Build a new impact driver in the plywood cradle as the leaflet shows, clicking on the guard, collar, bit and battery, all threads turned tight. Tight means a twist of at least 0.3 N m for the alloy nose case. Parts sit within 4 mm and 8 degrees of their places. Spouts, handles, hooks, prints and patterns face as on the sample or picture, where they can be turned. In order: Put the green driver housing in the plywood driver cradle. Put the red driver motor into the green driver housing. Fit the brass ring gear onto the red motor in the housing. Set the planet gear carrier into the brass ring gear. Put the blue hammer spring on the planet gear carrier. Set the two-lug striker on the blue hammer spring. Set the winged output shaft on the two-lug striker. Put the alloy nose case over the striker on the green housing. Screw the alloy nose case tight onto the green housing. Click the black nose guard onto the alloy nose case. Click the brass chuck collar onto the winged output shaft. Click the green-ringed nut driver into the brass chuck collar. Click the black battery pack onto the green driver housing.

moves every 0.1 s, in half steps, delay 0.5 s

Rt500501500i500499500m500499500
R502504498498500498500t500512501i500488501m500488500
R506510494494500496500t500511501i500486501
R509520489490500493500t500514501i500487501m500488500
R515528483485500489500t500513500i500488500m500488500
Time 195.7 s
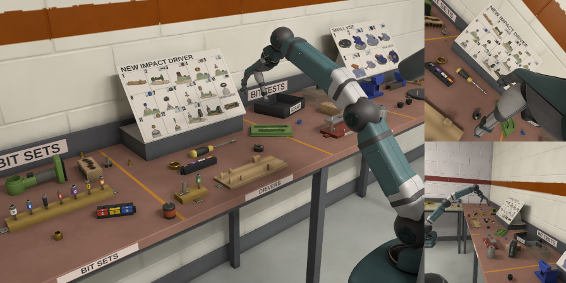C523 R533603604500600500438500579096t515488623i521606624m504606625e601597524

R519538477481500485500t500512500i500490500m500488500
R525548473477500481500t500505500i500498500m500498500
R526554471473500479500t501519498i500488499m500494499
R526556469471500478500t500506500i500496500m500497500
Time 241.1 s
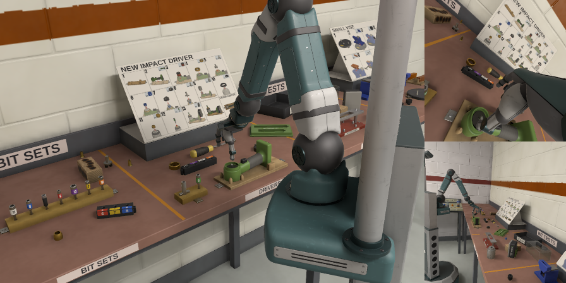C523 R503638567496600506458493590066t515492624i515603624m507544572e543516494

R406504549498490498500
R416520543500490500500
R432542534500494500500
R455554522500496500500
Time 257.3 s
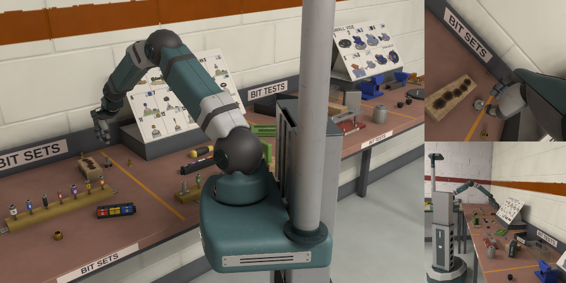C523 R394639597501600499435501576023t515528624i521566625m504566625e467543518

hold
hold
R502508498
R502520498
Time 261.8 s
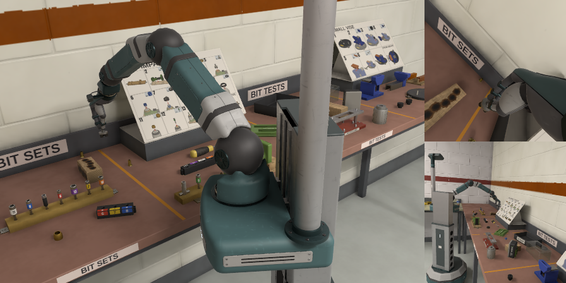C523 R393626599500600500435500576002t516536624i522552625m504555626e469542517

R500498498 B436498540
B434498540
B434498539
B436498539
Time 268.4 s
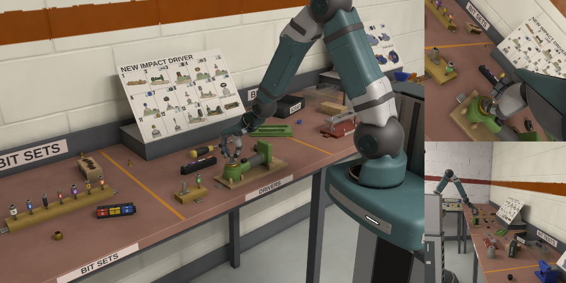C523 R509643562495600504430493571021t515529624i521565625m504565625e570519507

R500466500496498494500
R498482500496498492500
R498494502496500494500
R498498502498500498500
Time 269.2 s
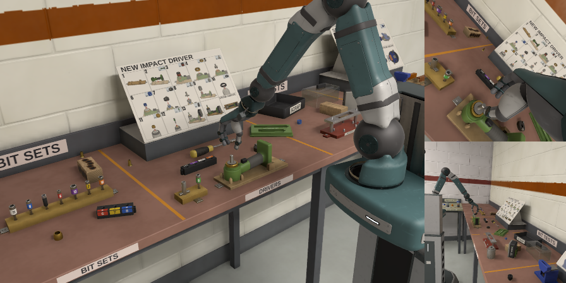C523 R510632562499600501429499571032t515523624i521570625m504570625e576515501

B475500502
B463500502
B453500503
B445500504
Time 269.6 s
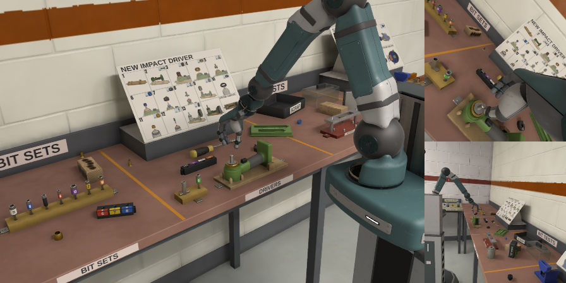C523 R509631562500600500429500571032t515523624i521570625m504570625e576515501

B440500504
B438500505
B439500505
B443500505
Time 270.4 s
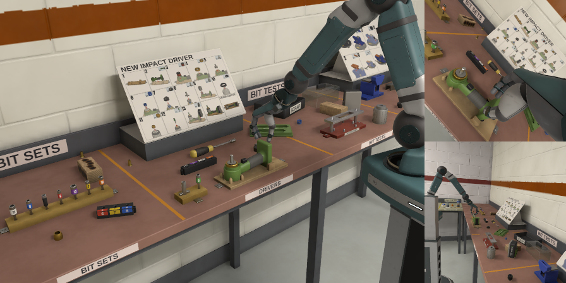C523 R541631575500600500428500569032t515523624i521570625m504570625e608515515

hold
hold
hold
hold
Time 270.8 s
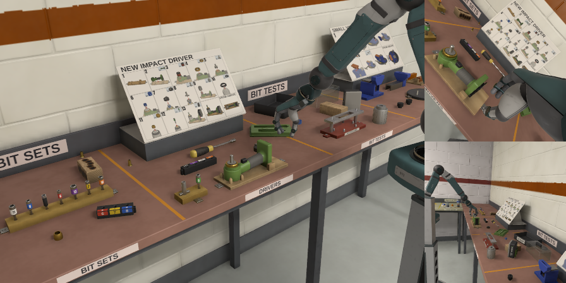C523 R560631583500600500427500569032t515523624i521570625m504570625e628515524

hold
hold
hold
hold
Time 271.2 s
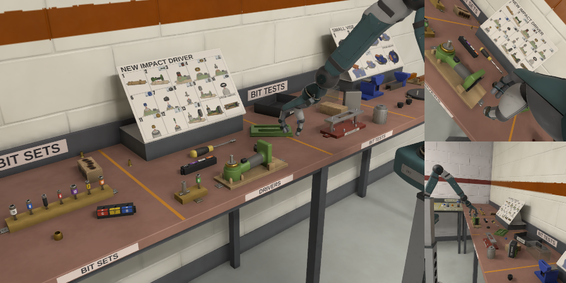C523 R563631584500600500427500568032t515523624i521570625m504570625e632515526

R505500514500504500500
R508502530500506500500
R513502547500510500500
R518504565500514500500
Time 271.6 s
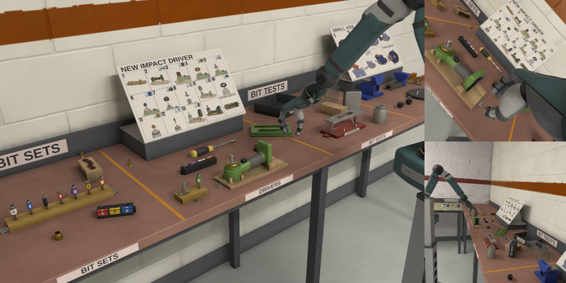C523 R564631584500600500427500568032t515523624i521570625m504570625e632515526

R524504581500516500500
R529504595500518500500
R530504603502518500500
R532506604502516500500
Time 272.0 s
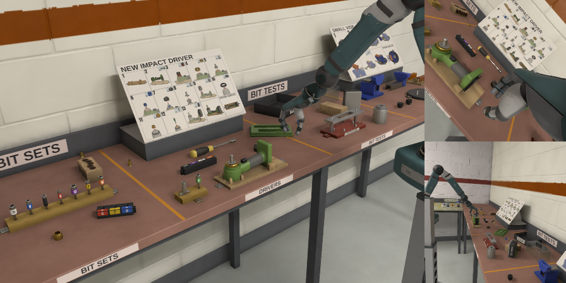C523 R564632587500600500429500570032t515523624i521570625m504570625e632516527

R532506604500516500500
R532504602500516500500
R532504604502516500500
R532504602502514500500
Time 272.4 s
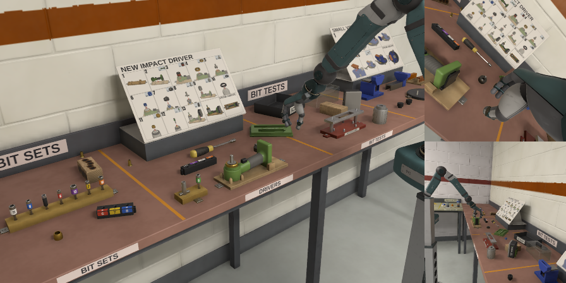C523 R569632604500600500438500578032t515523624i521570625m504570625e630519535

R532506602502514500500
R532506602502512500500
R532504602502512500500
R532504602502512500500
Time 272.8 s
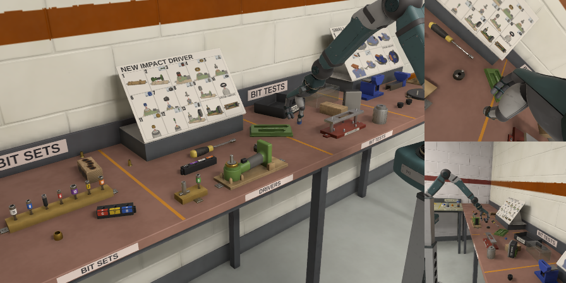C523 R575633627500600499448501585033t515523624i521570625m504570625e629525546

R532506602500512500500
R532506602500510500500
R530506603502510500500
R529512599502508500500
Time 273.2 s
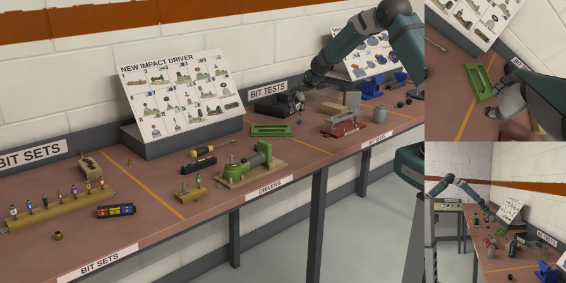C523 R581635649500600500457500590033t515523624i521570625m504570625e628533558

R524530583502508500500
R520548565
R510556540
R505554518502502502500
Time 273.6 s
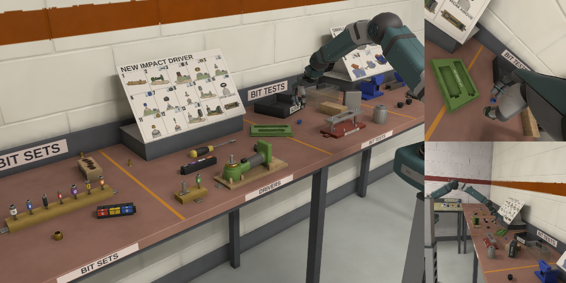C523 R587636672500600499465501594033t515523624i521570625m504570625e629547571

R502540506502502502500
R502524502
R500512500
hold
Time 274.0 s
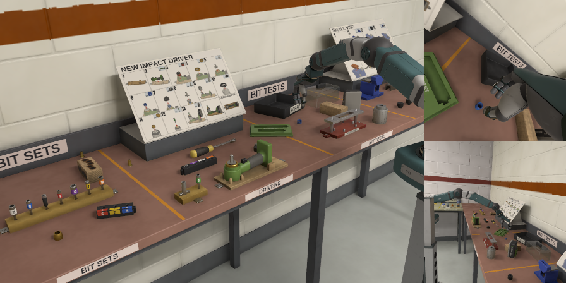C523 R593642690500600499470501595033t515523624i521570625m504570625e630567582

hold
hold
R500510500
R500520498
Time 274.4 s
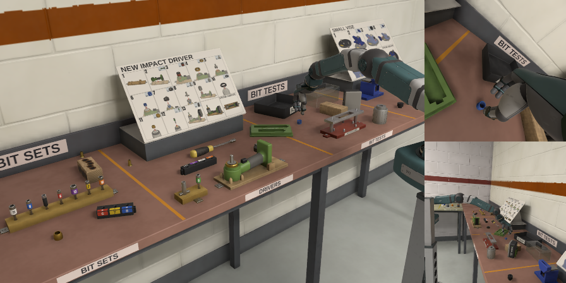C523 R593651692500600499471500596033t515523624i521570625m504570625e630575585

R498530498
R496536500
R498536500
R500530500t500504500i500497500m500495500
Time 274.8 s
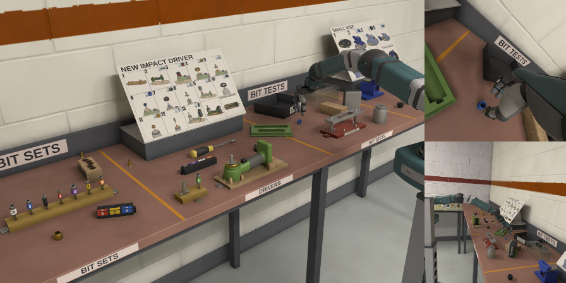C523 R593652693500600500471500596033t515523624i521570625m504570625e630575585

R500520500
R500510500t500504500m500495500
Rt500504500i500497500m500495500
R500502498m500495500
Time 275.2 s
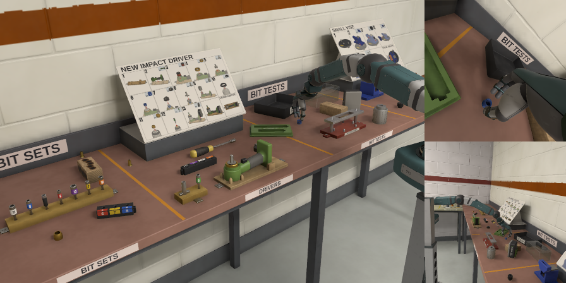C523 R593659692500600500471500596033t515523624i521570625m504570625e629579585

Rt500503500i500497500m500495500
R500500500t499503500i500497500m500495500
Rt499503500i500497500m500495500
Rt500498500i500497500m500500499
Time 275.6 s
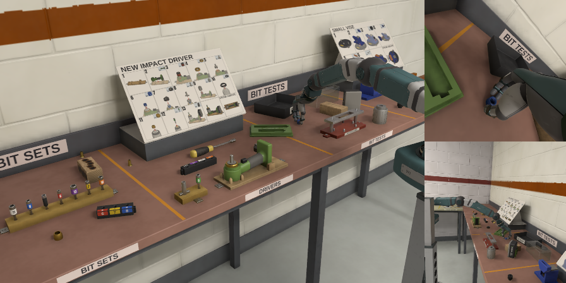C523 R593663692500600500471500596025t516527624i521568625m504565625e629582586

Ri500497500m501501499
Rt500499500i500497501
Ri500497500
Ri500495500
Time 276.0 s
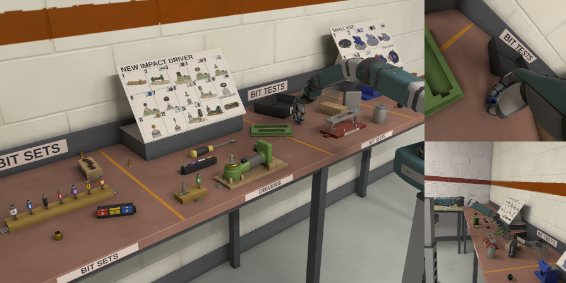C523 R593663692500600500471500596017t515530624i521564625m504560626e629582586

R500500500i500494500
Rt500504499i500499499
Rt500509498i499498498m500499499
Rt501512497i499496498m500498499
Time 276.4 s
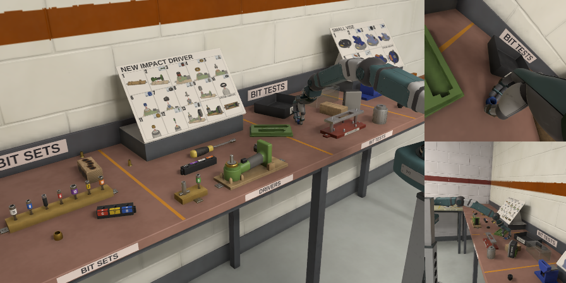C523 R593663692500600500471500596018t515528624i521561626m504560625e629582586

hold
Rt501508498i500494498
R500496500m500497499
R500492500
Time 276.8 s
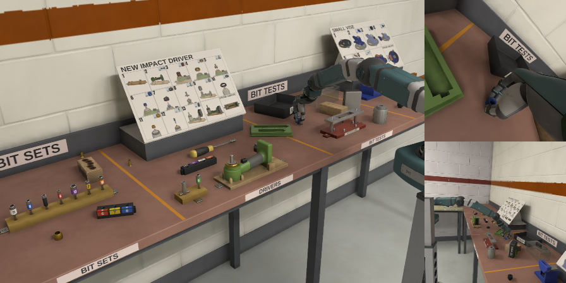C523 R593663692500600500471500596017t515528624i521558626m505560625e629582586

R500484500
R500476500
R500462500
R500446498
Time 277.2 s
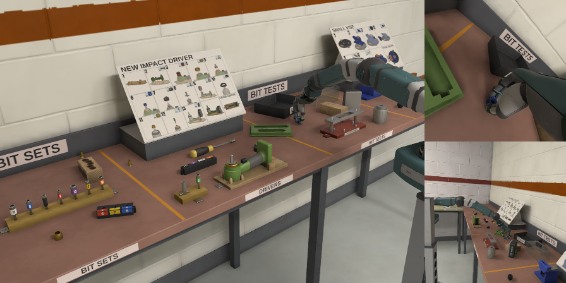C523 R593663692500600500471500596014t515530624i521559625m504560625e629582586

R498428494500498500500
R491416486
R478420465500496500500
R463432444500492500500
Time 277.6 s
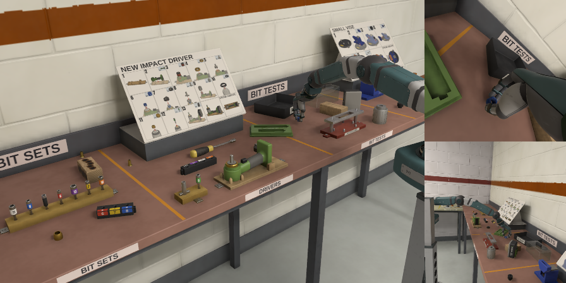C523 R593659692500600500471500596014t515530624i521559625m504560624e629580586

R450456425500488500500
R445478413498488500500
R441490409498486500500
R439494409498486500500t502509498i499493498
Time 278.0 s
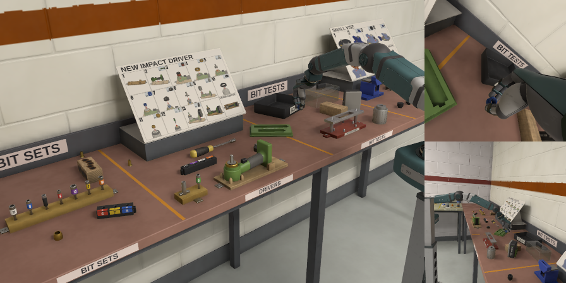C523 R591643690500600500470500595014t515530624i521559625m504560624e630570583

R439494409500486500500t502510497i499492497m500497499
R439494409500484500500t502512497i499491497
R439494409498484500500
R439494409498484500500
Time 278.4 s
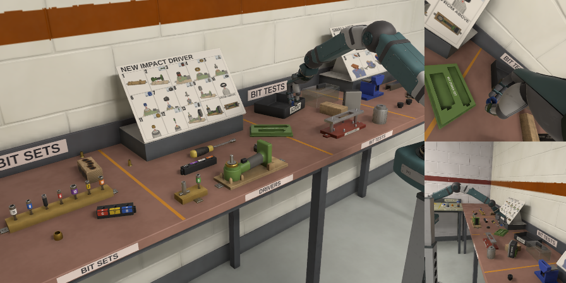C523 R581635673500600500462500593014t515530624i521559625m504560624e627551573

R439494409498484500500m500497499
R439494409498482500500t501509498i500493498
R439494407500482500500t501508498m500498499
R439492409500482500500t501507498i500494498
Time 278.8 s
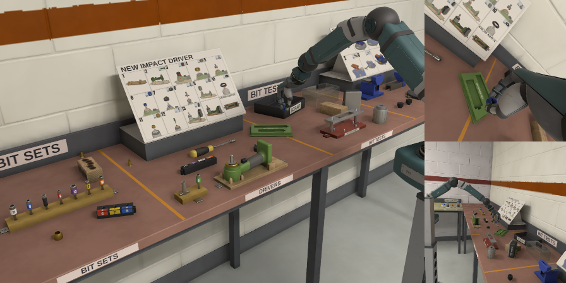C523 R568633653500600501452499587014t515530624i521559625m504560624e623540563

R439492407498482500500
R439494407498482500500t501509498i499493498
R439494407500480500500t501511497i499493497m500497499
R439494407500480500500t502512497i499492497
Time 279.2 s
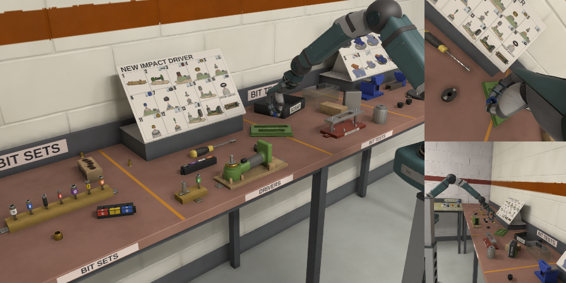C523 R555632634500600500441500581014t515530624i521559625m504560625e620533553

R437494407498480500500t501511497
R439496407498480500500t502512497
R439494407498480500500
R439492405500480500500
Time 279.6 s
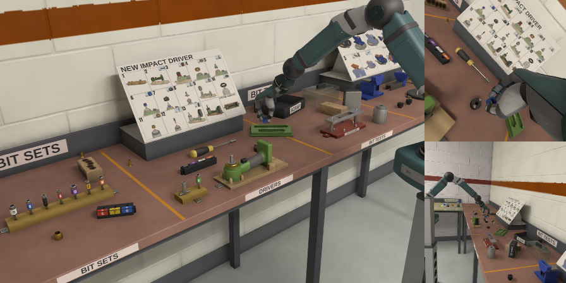C523 R543631614500600500430500571014t515530624i521559625m504559624e617529544

R439492405500480500500t501512497
R441494407500480500500
R443498413500482500500t501510497i500493498m500498499
R450504423498484500500t501508498i500494498
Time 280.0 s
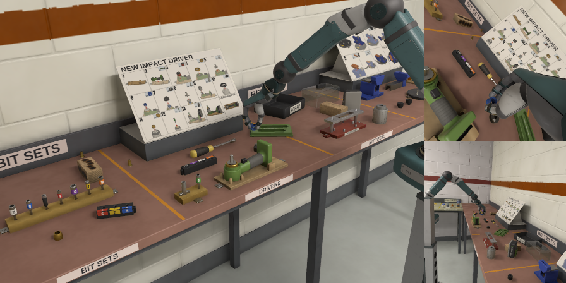C523 R530630594500600500420500560014t515530624i521559625m504559624e614527537

R461514440498488500500t501510497i500493497
R472522457500492502500t501507498i499494498
R485524477500496502500
R495518488
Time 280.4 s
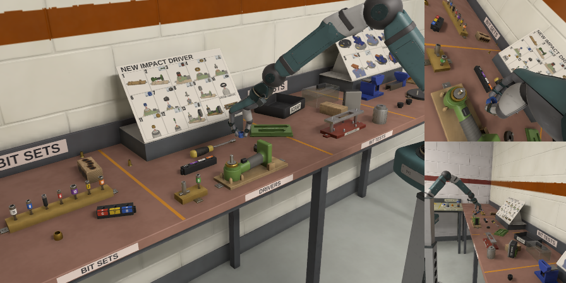C523 R517628574500600500412500547014t515530624i521559625m504559624e610527530

R500510496t501508498
hold
hold
hold
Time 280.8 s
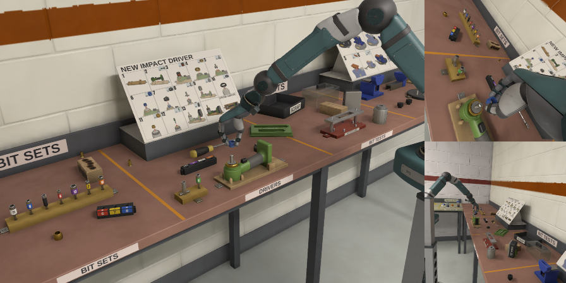C523 R510632563500600500408500539014t515530624i521559625m504560624e605529527

R500504500
R500510500498502498500
R500514500496504498500
R500514500496504498500
R500512500
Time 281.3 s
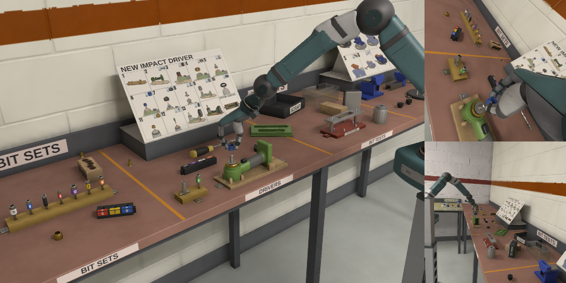C523 R509634562500600500408500539014t515530624i521559625m504559624e604530527

R500510502498502500500
R500512502
R500514500
R500520500
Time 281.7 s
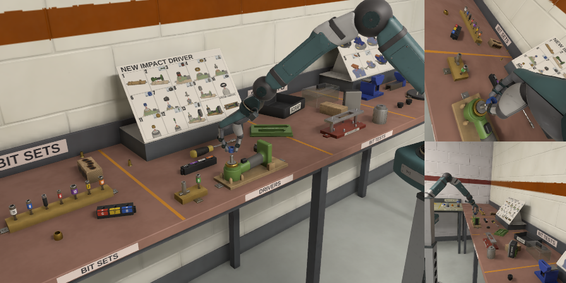C523 R509636562501600498409502541014t515530624i521559625m504559624e603531527

R500524500
R500522500
R500518500
R500514500
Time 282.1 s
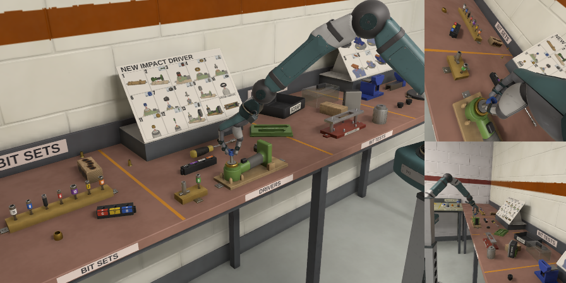C523 R509639562501600497409502542014t515530624i521559625m504559624e601532528

R500510500
hold
hold
hold
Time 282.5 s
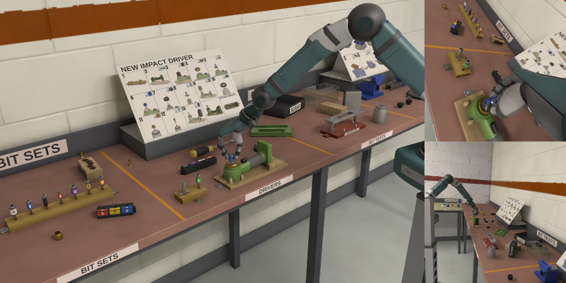C523 R509643562501600497409502542014t515530624i521559625m504559624e599534528

Rt500504499i500497499m500499500
Rt500499500i500499500m500499500
Rt500498500i500502500m500502500
Rt500496500i500504500m500505500
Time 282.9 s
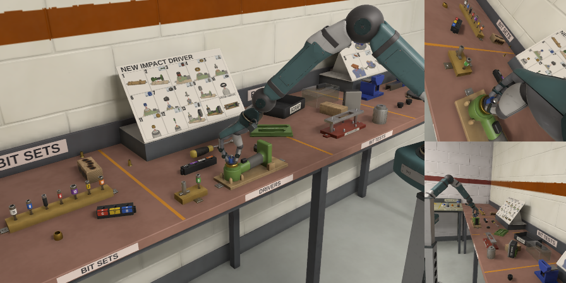C523 R509645562501600497409502542014t515530624i521559625m504559624e598535529

Rt500495500i500509500m500508500
Rt500497500
Rt500499500i500505500
Rt500501500m500501501
